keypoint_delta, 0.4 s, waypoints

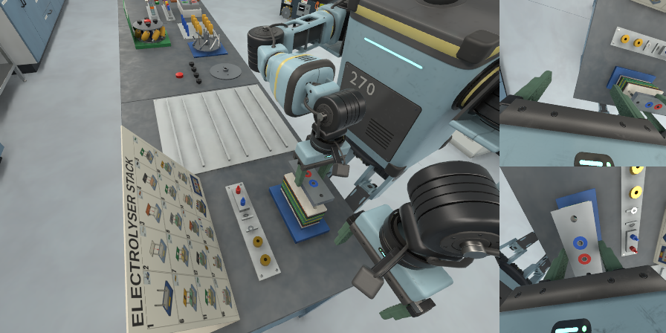R 181 463 359, 0 100 0, -94 0 -35, 56. L 211 394 112, 0 100 0, -36 0 93, 110. Base. Camera 619, 4 76 64, 100 -6 0

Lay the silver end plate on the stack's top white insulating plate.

R501504499495500499503500502 L500499500500499500500499500 B500500500
